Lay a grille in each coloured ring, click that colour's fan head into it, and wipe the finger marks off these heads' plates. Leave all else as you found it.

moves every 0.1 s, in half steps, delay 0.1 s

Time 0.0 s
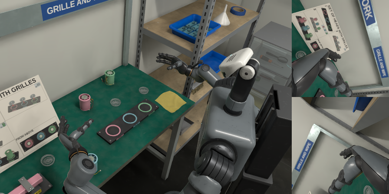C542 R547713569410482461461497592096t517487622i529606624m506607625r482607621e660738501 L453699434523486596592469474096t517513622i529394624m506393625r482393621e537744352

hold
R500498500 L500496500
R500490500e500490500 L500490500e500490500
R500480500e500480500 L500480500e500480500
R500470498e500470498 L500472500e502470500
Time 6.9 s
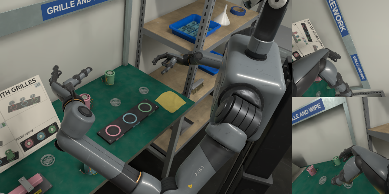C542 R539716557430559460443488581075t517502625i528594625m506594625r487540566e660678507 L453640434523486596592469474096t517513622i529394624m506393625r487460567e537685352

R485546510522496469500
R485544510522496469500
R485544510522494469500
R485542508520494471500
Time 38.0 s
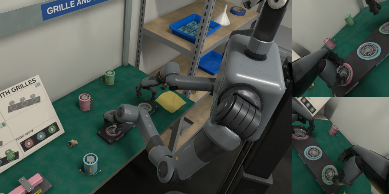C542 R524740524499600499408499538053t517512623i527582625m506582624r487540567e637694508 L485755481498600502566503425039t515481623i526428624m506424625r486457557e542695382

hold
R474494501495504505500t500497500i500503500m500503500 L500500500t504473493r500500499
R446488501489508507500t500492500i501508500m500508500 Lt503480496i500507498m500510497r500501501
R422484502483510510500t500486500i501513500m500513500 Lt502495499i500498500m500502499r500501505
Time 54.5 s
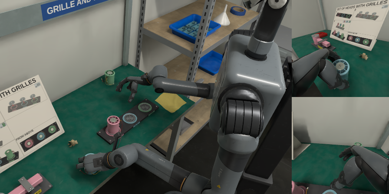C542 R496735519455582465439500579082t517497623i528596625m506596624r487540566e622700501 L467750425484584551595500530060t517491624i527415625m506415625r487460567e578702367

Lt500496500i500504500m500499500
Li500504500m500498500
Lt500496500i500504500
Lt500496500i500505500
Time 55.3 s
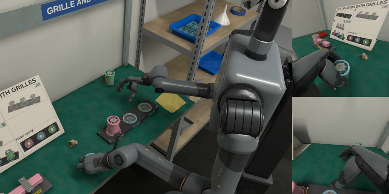C542 R496735519455582465439500579082t517497623i528596625m506596624r487540566e622700501 L467750426484584551595500530050t517485624i527419625m506417624r487460567e578702367

Lt503466491i498520497m500516497r500500497
Lt504464490i498521496m500518496r500500497
Lr500500497
Lr500500497
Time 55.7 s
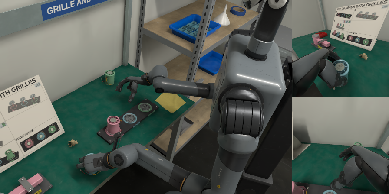C542 R496735519455582465439500579082t517497623i528596625m506596624r487540566e622700501 L467750426484584551595500530046t516483623i526421625m506419624r487460563e578702367

Lt504464489r500500497
R499500504t500498500i500503500m500503500 L500496500
R495496525500504500500t500496500i500504500m500504500 L502476502500502500500r500499497
R490494548498506502500 L505454505500504500500
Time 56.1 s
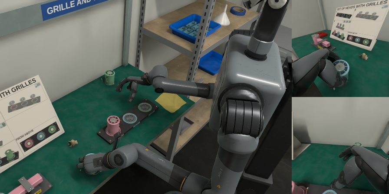C542 R495735520455582465439500579085t517496623i528597625m506597625r487540566e621700502 L467749425484584551596500529046t516483623i526421625m506419624r487460559e578701366

R485490572498508502500 L515442520500512500500
R482488593500512502500e473494544 L527440535500520500500t505464490r500499499
R481486601500514502500 L529454539500520500500
R481488601498512502500 L524472529500516500500
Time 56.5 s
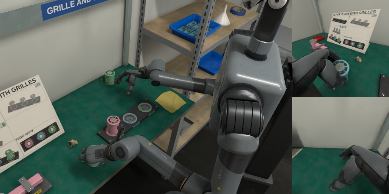C542 R492732538451581468445500584090t516493623i528600625m506600625r487540566e615699511 L471737431489584553598500519046t516483624i526421625m506419624r487458557e577701362

R479492600498512502500 L514488516500510500500
R479498600500514502500
R480510597500512500500
R482520591500512500500
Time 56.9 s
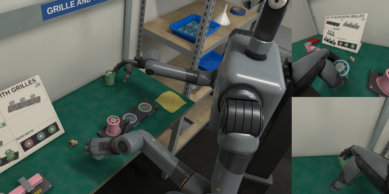C542 R487732560447580472453500588090t516493623i528600625m506600624r487540566e606696519 L474735434492584553599500514046t516483624i526421625m506419624r487458557e577700361

R487524572500510502500
R492522547500506502500
R497512523
R499502506502502500500 Lt506464489r500499499
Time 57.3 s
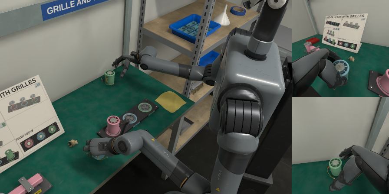C542 R484736574445579474458500591090t516493623i528600625m506600624r487540566e600694522 L474735434492584553599500514046t516483624i526421625m506419624r487458557e577700361

hold
L500498500
hold
hold
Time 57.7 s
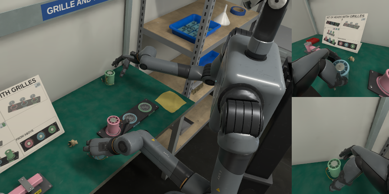C542 R484736574445580475458500591090t516493623i528600625m506600624r487540566e600695522 L474735434492584553599500514046t518483624i526421625m506419624r486457556e577700361

hold
R485514508t500506500i500495500m500495500
R468532518
R458544520t500505500m500495500
R458550516m500499500
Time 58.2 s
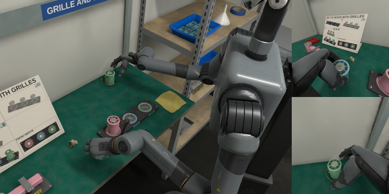C542 R479741577445580475458500591080t517498623i528595625m506596624r487540566e592693523 L474735434492584553599500514046t518483624i526421625m506419624r486457556e577700361

R466544504t500508501i500496500m500496500r500500499
R479532495t500502500i500498500m500498500r500500501
R491518495t500506500i500498500m500497500r500500499
Rt500498500m500499500r500500501
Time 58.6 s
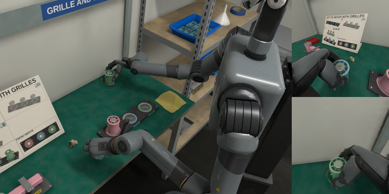C542 R473750578445580475458500591073t517503624i528592625m506593624r487540567e584691522 L474735434492584553599500514046t518483624i526421625m506419624r486457556e577700361

Rt500498500
hold
Rt500502500i500498500m500497500
Rt500503500i500496500m500495500
Rt500504500i500496500m500495500
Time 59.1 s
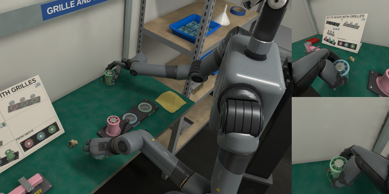C542 R473750578445580475458500591071t517503624i528591625m506590624r487540567e584691522 L474735434492584553599500514046t518483624i526421625m506419624r486457556e577700361

Rt500503500i500496500m500495500
Rt500504500i500496500m500495500
Ri500495500m500495500
Rt500503500i500496500m500495500
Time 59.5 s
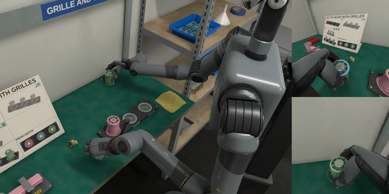C542 R473750578445580475458500591061t517507624i527586625m506584625r487540567e584691522 L474735434492584553599500514046t518483624i526421625m506419624r486457556e577700361

Rt500503500i500495500m500495500
Rt500504500i500495500m500501500
Rt500504500i500495500m500502500
Rt500504500i500495500
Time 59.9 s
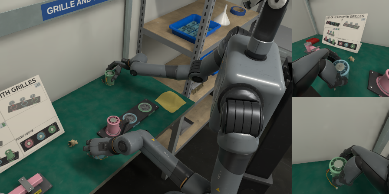C542 R473750578445580475458500591054t517511624i527580625m506581625r487540567e584691522 L474735434492584553599500514046t518483624i526421625m506419624r486457556e577700361

Rt500499500i500500499
Rt501512499i500494499m500493499r500500498
Rt502526495i499487498m500486497r500500497 Lt503464489
Rt503537491i499482497m500482495
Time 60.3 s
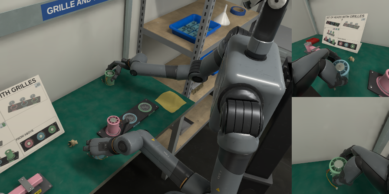C542 R473750578445580475458500591050t517513624i526579624m506580624r487540566e584691522 L474735434492584553599500514046t518483624i526421625m506419624r486457556e577700361

Ri499481497r500500497
Rt503536490i498478496m500482495r500500497
Rr500500497
Rt504536490r500500497
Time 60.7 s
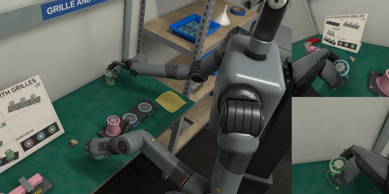C542 R473750578445580475458500591047t516515624i526578625m506579624r487540562e584691522 L474735434492584553599500514046t517483624i526421625m506419624r486457556e577700361

R502496500r500500497
R504474498
R509450495r500501497
R529442476500496500500e561512506
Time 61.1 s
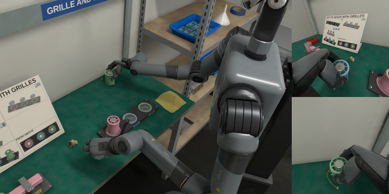C542 R473746577445580475458500591047t516515624i526578625m506579624r487540559e587692522 L474735434493584553599500514046t517483624i526421625m506419624r486457556e577700361

R555450455500494500500e589518499
R573466438498492500500r500501499
R582480431498490500500
R584490429500490500500
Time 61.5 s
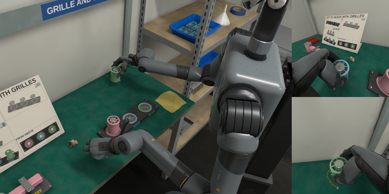C542 R486737567446580473455500589047t516515624i526578625m506579624r487542557e608696519 L474735434493584553599500513046t516483624i526421625m506419624r486457556e577700361

R584494429500490500500
R586500428498490500500
R586506428498490500500e596486465
R584512429498490500500e592480464
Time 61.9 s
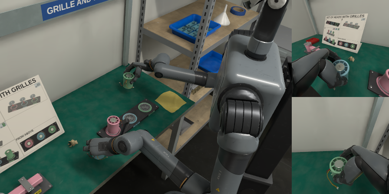C542 R505736551448580470449500586047t516515624i526578625m506579624r487542557e629696511 L474735434493584553599500513046t516483624i526421625m506419624r486457556e577700361

R580514431498490500500t506537490r500501500e584478461
R565512443498492500500e566478467
R545510460500494500500e546482478
R523506479 Lt505464489
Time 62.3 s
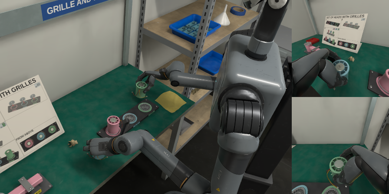C542 R521738538450580466444500583047t517515624i526578625m506578624r486543556e644692503 L474735434492584553599500513046t516483624i526421625m506419624r486457556e577700361

hold
R500502500
hold
hold
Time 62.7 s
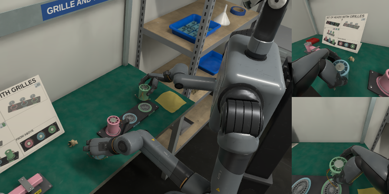C542 R522739537450580466443500582047t517514624i526578625m506578624r486543557e645691502 L474735434492584553599500514046t517483624i526421625m506419624r486457556e577700361

hold
R502504488501500496500
R504508471505500491500
R507512457509500489500
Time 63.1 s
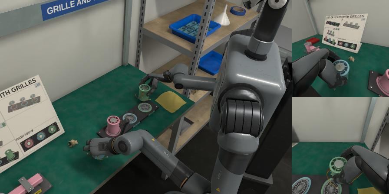C542 R523740535452581467443500582047t517514624i526578625m506578624r486543557e644692500 L474735434492584553599500514046t517483624i526421625m506419624r486457556e577700361

R508514451508500487500
R507512457507500489500
R504508469505500491500
R502510486
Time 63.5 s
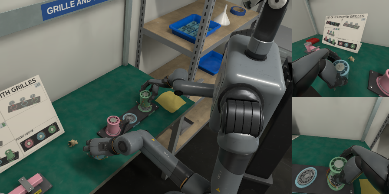C542 R524742525459587472444500583047t517514624i526578625m506578624r486543557e644693491 L474735434492584553599500514046t517483624i526421625m506419624r486457556e577700361

R501510494
R499508496
R499506496
R496504501497500504500
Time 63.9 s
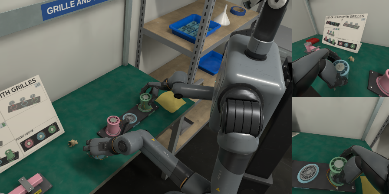C542 R524744524460587472444501583047t517514624i526578625m506578624r486543557e643694490 L474735434492584553599500514046t517483624i526421625m506419624r486457556e577700361

R496506502495500507500
R501506504495500509500
R504504501493500509500
R506508501493500511500
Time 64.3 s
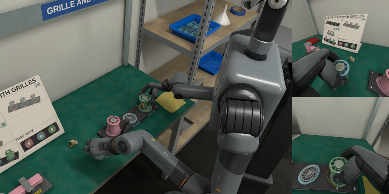C542 R524745524456584469444501583047t517514624i526578625m506578624r486543557e644693491 L474735434492584553599500514046t517483624i526421625m506419624r486457556e577700361

R508512503493500511500
R506516501
R504522499
R502528500498500498500
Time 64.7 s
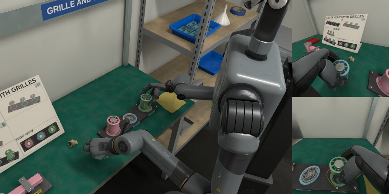C542 R525746525450580466443499582047t518514624i526578625m506578624r486543557e646692491 L474734434492584553599500513046t517483624i526421625m506419624r486457556e577700361

R502534500t502537490i498480496
R502534500
hold
hold
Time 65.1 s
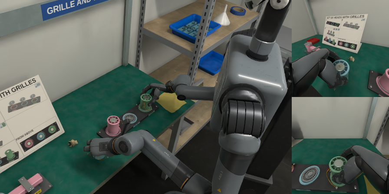C542 R525746525449579466443499582047t519514624i526578625m506578623r486543557e646692492 L475734434492584553599501513046t517483624i526421625m506419624r486457556e577700361

R502518498
R502506498
R500496498
R500488498
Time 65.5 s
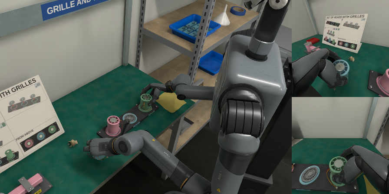C542 R525746525450580465443500582047t518515624i526578625m506578624r486543557e646692492 L474735434492584553599500514046t517483624i526421625m506419624r486457556e577700361

R500488498
hold
hold
Rt505537489m500482495
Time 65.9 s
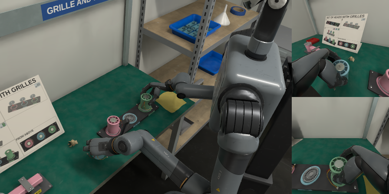C542 R525744524451580465443501582047t516515624i526578625m506578624r486543557e646692492 L474735434492584553599500514046t517483624i526421625m506419624r486457556e577700361

hold
hold
R502502500
R500504502
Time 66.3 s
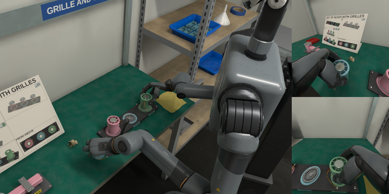C542 R525744525451580465443501582047t517515624i526578625m506578624r486543557e646692492 L474735434492584553599500514046t517483624i526421625m506419624r486457556e577700361

R500506502
R500508500t506537490
hold
Lt506464489
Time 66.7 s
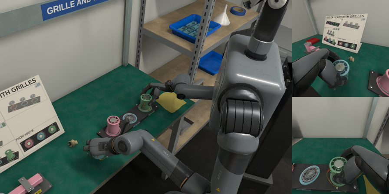C542 R525746525451580465443501582047t518515624i526578625m506578624r486543557e646692492 L474735434492584553599500514046t517483624i526421625m506419624r486457556e577700361

hold
R500500500500500500500
R500502500t504528494i499484498m500486497 L500498502
Rt501510499i499495499m500495499 L494488519500504500500e480500499
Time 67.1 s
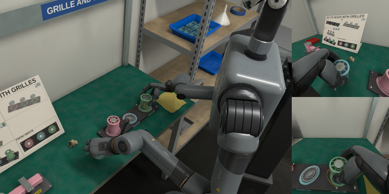C542 R525746525451580466443500582047t518514624i526578625m506578624r486543557e646692492 L474735434492584553599500514046t519483624i526421625m506420624r486457556e577700361

Rt500499500i500501500m500501500 L489474540500508500500
Ri500501500m500501500 L481460559500512500500
Rt500499500i500502500m500502500 L479450573500514500500
Rt500499500i500502500m500502500 L478444581500516500500
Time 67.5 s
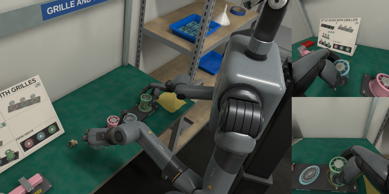C542 R525746525451580466443500582052t518512624i527580625m506580624r486543557e646692492 L471726446497584554600500505046t519483624i526421625m506420624r486457556e566701365

R500500500t500494500i501505500m500506500r500499502 L479444583500518500500t503464489
Rt499489499i501510500m500511500r500499505 L485448587500518500500
Rt499486499i501514500m500515500r500499505 L491456590500518500500
Rt499490500i501511500r500499505 L502466593502522500500
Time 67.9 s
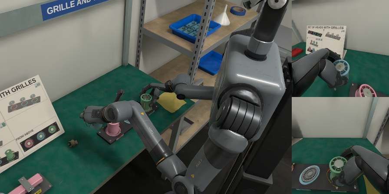C542 R525746525451580466443501582072t517502623i528591625m506591624r487542561e646692492 L467715466504584553600500492046t518483624i526421625m506420624r486457556e552699375

Ri501505500m500505500r500499505 L512474595502524500500e437476530
Rr500499504 L522486596500526500500e436472522
Rr500499503 L530498591500526500500e451476528
Rt500501500 L542512587502526500500e458478522
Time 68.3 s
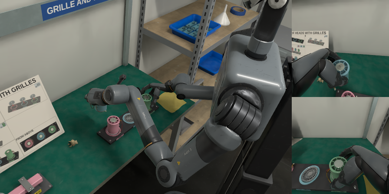C542 R525746525451580466443501582083t517497624i528596625m506596624r487541566e646692492 L472712487515584551596500472046t518483624i526421625m506420624r486457556e539694382

L551526580502528500500e468482520
L556544561500528500500e490494519
R504496501 L563556548500526500500e495496507
R515482508 L565566532502524500500e493496495
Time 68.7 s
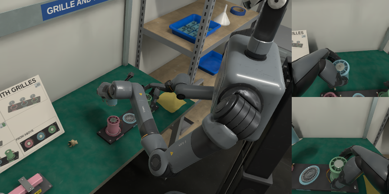C542 R525746525451580466443501582082t517498624i528596625m506596624r487540566e646692492 L485721501525585547588500453046t518483624i526421625m506420624r486457556e535691386

R526464517 L561570520502522500500t502464489e501500494
R536444526500504500500 L550558514502516500500
R542436531500508500500e542468511 L536540510500510500500
R543458533502520498500e527482476 L519520504500506500500
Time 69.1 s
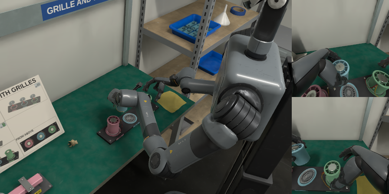C542 R533735531450580467446501584082t517498624i528596625m506596624r487540566e654686495 L495734505531584544582500442046t516483623i526421625m506419624r486457556e536692386

R541490535502532498500
R537504536502536498500e493506432
R535506534502534498500e493504448
R530508526502528498500e493502463
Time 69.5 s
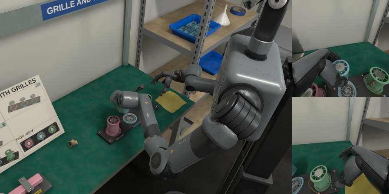C542 R541734539445581481468500595082t517498624i528596625m506596624r487540566e655686483 L496734505531584544581500441046t516483623i526421625m506419624r486457556e536692386

R523506519502522498500e495502474
R511502511e496502486
hold
R498500500500500500500
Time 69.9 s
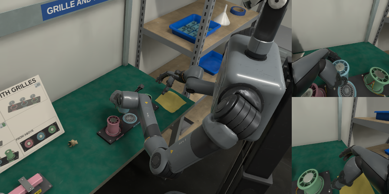C542 R544735542444582487478500598082t517498624i528596625m506596624r487540566e654686479 L496734505531584544581500441046t516483623i526421625m506419624r486457556e536692386

hold
L502500500
L514502498495500505500
L528508496489500507500
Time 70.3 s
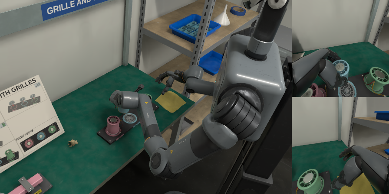C542 R544735542444582487478500598082t517498624i528596625m506596624r487540566e654687479 L497735505530585542581500442046t516483623i526421625m506419624r486457556e536692386

L541514493483500512500
L547522492482500514500
L534528496487500510500t505464489
L516534498495500505500
